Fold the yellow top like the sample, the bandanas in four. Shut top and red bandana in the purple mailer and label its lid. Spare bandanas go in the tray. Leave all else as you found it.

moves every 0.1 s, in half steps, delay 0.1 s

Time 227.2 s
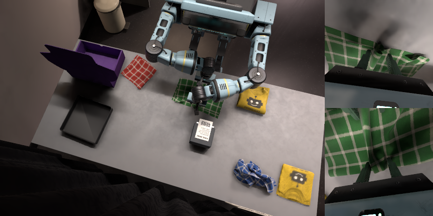C573 R550836385494598483406500534046e479776415 L541836357503600507406500533045e612783375

R500506500499500498496 L500508500500500500495
hold
R499506498502500499495 L500506500502500499496
hold
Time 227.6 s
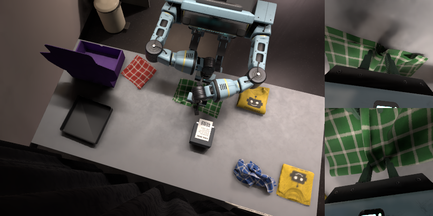C573 R550836385495598483406501534037e479776415 L541836357503600507406500533037e612783375

R502504499499500498495 L500508500500500500495
R500506500 L500508500500500500500
R499506498500500500496 L500508500502500499496
hold
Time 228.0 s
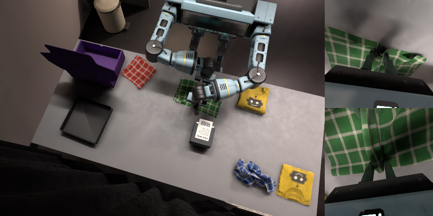C573 R550836385495598483406501534027e479776415 L540836357503600508406500533028e612783375

R499506498500500500496 L502508499500500500495
hold
R500506500499500498495 L502508499502500499495
hold
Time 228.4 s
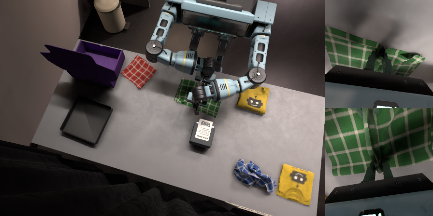C573 R550836385494599484406500534020e479776415 L540836357502600508406500534020e612783375

R499506498500500500495 L502508499500500500495
hold
R502506499500500500495 L502508499501500498494
R500506500500500500495 L502508499501500498494
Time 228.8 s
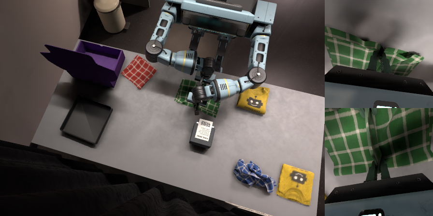C573 R550836385495598484406501534011e479776415 L540836357502600508406499534011e613783375

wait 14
R500508500
hold
R500506500
hold
hold
hold
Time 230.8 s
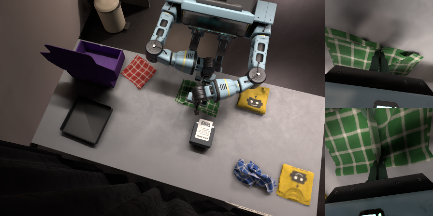C573 R550836385495598483406501534003e479776415 L540836357503600508406500534004e612783375

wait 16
R500508500
hold
R500506500
hold
hold
hold
hold
hold
hold
hold
hold
hold
hold
R500508500
hold
hold
R500498500 L499498498
R500488500 L499488498
R500474500 L499472498
R498460501 L500458500
R498450501 L500448500
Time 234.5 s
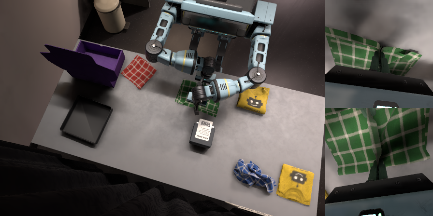C573 R550833384495598483406501534003e479775415 L540833357503600508406500534004e612782375

R499444498 L499444498
R498440499500498500500 L499440496500498500500
R496440499500494500500 L497438497500494500500
R488436495500488500500 L494436493500488500500e485460505
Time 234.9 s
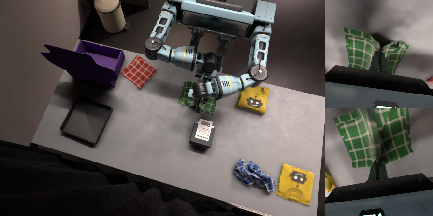C573 R550821384495598483406501533003e479769416 L540821357503600508406500533004e611776375

R479432494500484500500 L491436490500484500500e481456508
R471434492500484500500 L488436487500484500500
R468440491500484500500 L488440487500484500500
R466456489501484502500 L487454485500482500500
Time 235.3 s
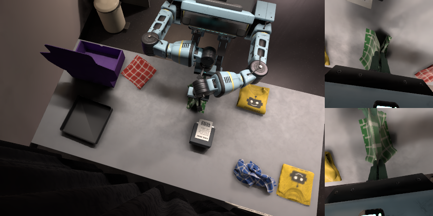C573 R546806383497598482403501523003e475762418 L539807355501600509403499523004e608767377

R467468487499482502500 L487464483498482501500
R468480484497478503500 L489472483495480504500
R466488483493476506500 L489478484491476505500
R465494481492476507500 L490482482492474507500
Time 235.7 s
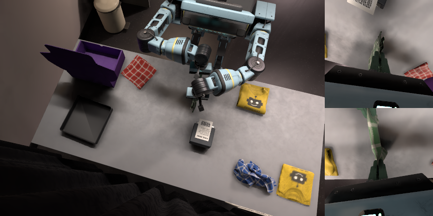C573 R538799381498598481400500509003e470759421 L536798351499600507400498510004e603763379

R467494479490476507500 L489484483492476507500
R466496477490476507500 L490484480490476507500
R463496475490476507500 L488486481490476507500
R463496474492476507500 L490486480492474507500
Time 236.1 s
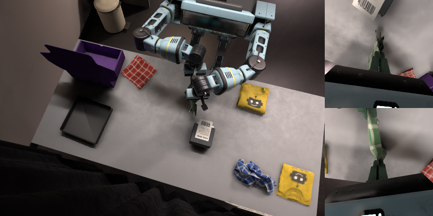C573 R531797376497597474401494491003e465760424 L534795347494600499401494491004e604761380

R462496472492476507500 L488488481492474507500
R462496470490476507500 L489490478490476507500
R462498470490474507500 L489492478490476507500e499488502
R461498468492476507500e476504518 L489492476492474507500
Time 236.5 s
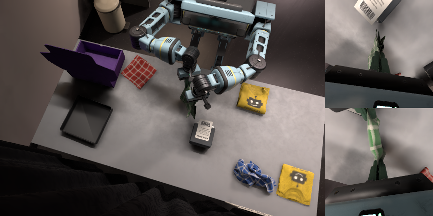C573 R523797370497594467404488474003e460761427 L531792343489599491404487473004e603760380

R465498467492476507500e478502517 L487492477492474507500
R465496467490476507500 L487494479490476507500
R467500468490476507500 L489500478490476507500
R467498466488478510500 L487500477490478509500
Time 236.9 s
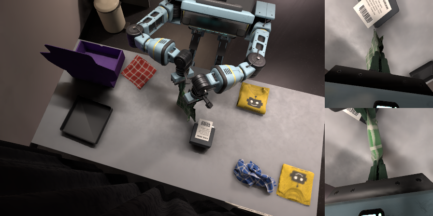C573 R515796363499592460412481457003e455762431 L529790338487597482412480457004e602757381

R469498465489478512500 L485500479491480511500
R467498466488480514500 L485500479489480514500
R469500465488482514500 L485502479488480514500
R469500465488482514500 L485502479486482517500
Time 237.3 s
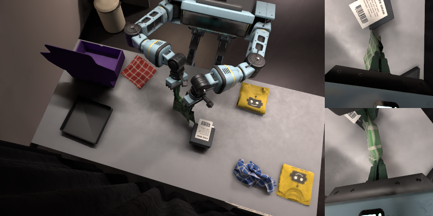C573 R507796356499588453422470446003e453764433 L526790333482594472422469446004e602758381

R466500464488482514500 L485502479486482517500
R466498462486482517500 L484502480488482516500
R468498462486482517500 L482504480488482516500
R469498459486482515500 L483506478488480514500
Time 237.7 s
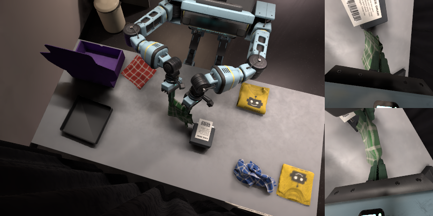C573 R500796348496583444434456439003e451765434 L522791329476589460434455440004e604759380

R471500459488482514500 L483506478488480514500
R471500459488482516500 L480504477488482516500
R472500456486480517500 L482504474486482517500
R474500454486480515500 L485506471486482517500
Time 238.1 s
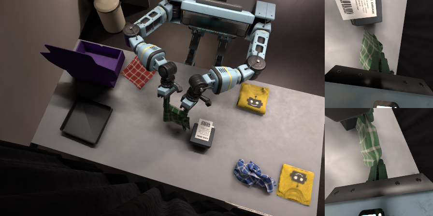C573 R494796339495577436449443436003e450767434 L519792324473581449449443436004e604761380

R474500454486482515500e501502498 L485506471488482516500
R477498452486484515500 L486508467488482514500e487504504
R481498449486486515500 L485508465486486515500
R482504445485490513500 L484508459485490513500
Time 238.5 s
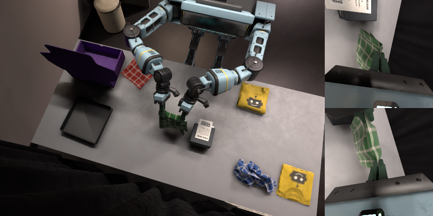C573 R488795329495570428465432436003e451768433 L515793317472573438465432436004e602763380

R481508443485494513500 L484516453485492513500
R479510444484494511500 L483516449485494513500
R480512446484494511500 L481518449485494513500
R481510451486496510500 L482516453486494510500
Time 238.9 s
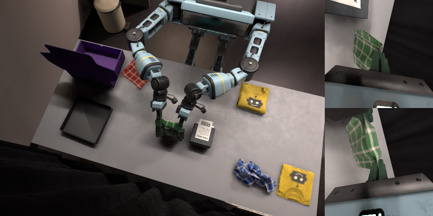C573 R484797317494561421476422442003e454771430 L512796308469562428476422442004e597768381

R486510458488496508500 L484516461488496508500
R488506468491498505500 L489510470492498507500
R493504477493498504500 L494508479493498504500
R497502489 L497502489
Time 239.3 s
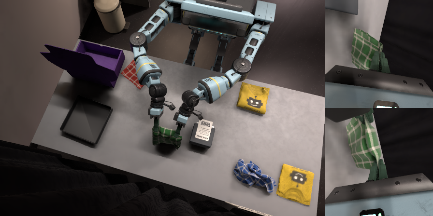C573 R480799308493554416482417448003e458774426 L509799299468554423483416448004e591773383

hold
hold
hold
hold
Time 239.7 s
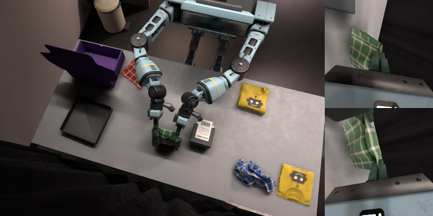C573 R480799306493552415484415449003e459775426 L508799297468553421484415450004e589774384

R501504504502500499500 L501504504502500501500
R504510507 L501510510
R506516515504500499500 L503516516504500499500
R506522521506500498500 L506522521506500498500
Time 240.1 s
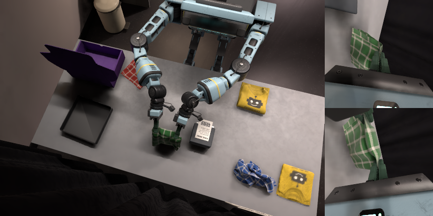C573 R480800307493553416483416449003e458775426 L508800298467553422484415449004e591774383

R508524527508500498500 L508524527508500498500
R509526531510500497500 L510526533508500498500
R511526536512500498500 L511524538510500497500e526494488
R512524540512500498500 L512524540511500497500
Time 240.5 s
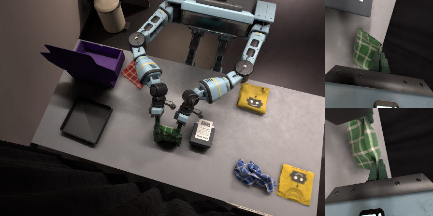C573 R482805312494558419482419444003e455776428 L510805304468557425483418445004e595775381

R513524542511500497500 L512522540513500496500
R512526540511500497500 L512526540513500496500
R511528536511500497500 L511526536511500497500
R510530534510500497500 L510530534510500497500
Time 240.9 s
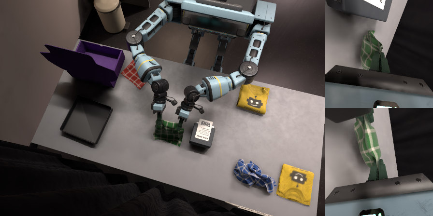C573 R484811321495564424480424438003e452777431 L512811313470565430481424438004e600774379

R508534535510500497500 L510532534508500498500
R510534534510500497500e490502509 L510534533508500498500
R510534533510500497500 L512536532510500497500
R509534531508500498500 L510536533510500497500
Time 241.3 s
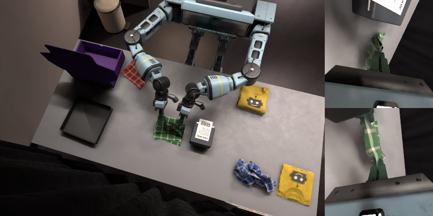C573 R487818329496570428479429432003e449778434 L514817320471569434480428433004e604776377

R510538533510500497500 L509536531510500497500
R510536533510500497500 L509534531510500497500
R509534531510500497500 L509534531510500497500e508506498
R509534529510500497500 L509534531510500497500
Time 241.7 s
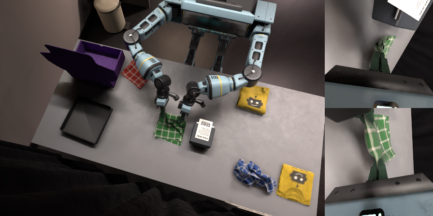C573 R489825336498574433477434428003e447781436 L517825327472574439478434428004e606780377

R507530525508500498500 L508528527508500498500
R506526521508498498500 L508526521508500498500
R505518515 L505518515506500498500
R503512511504500499500 L503514510504500499500
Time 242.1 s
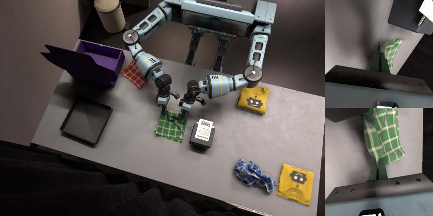C573 R490832341499578438477439424003e446783438 L518832333474578444477438425004e608781376

L502508506
R501504502
hold
hold
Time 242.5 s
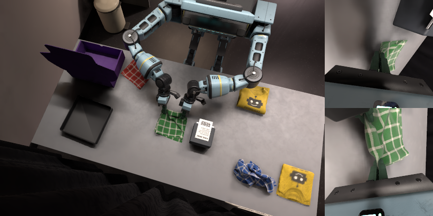C573 R491833343500579439476441423003e445783438 L519834334474579445477440424004e608782376

R500502500500500500506 L498500501500500500505
R501500502 L499498502
R502496506499500498511 L502496506499500498512
R504490513 L504490513
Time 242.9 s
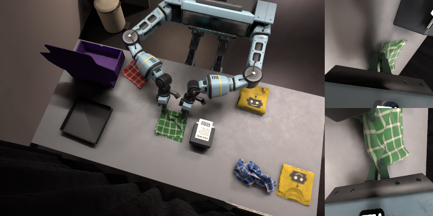C573 R491833343500579439476440423015e445783438 L519833335474579445477440424015e608782376

R507490523502500499508 L506486521501500498508
R510480534502500499500 L510478534504500499500
R513472544504500499507e488478514 L515472544506500498507
R514462546508500498500 L516462545506500498500e511470497
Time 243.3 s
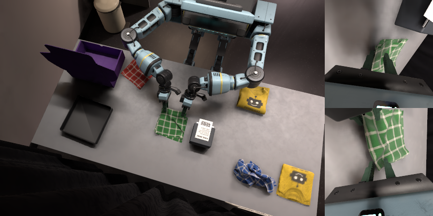C573 R493830349500580440476441423034e443782440 L520830341475581446476441423034e610780376

R513456542510500497506 L513456544508500498505
R511456538510500497500 L511456538509500495500
R510460534508500500500 L512462532509500495500
R507466529509502502500 L516466526507500496500
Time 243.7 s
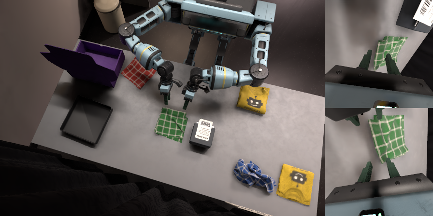C573 R496821358502583445475447419040e441776443 L523821349477584451475446420040e612774375

R504470528507504504503 L521470523505498496504
R504472528508504506500 L530470516505498496500
R500472527508502506500 L538472514505498494500
R499474525508502506500 L545474510505498494500
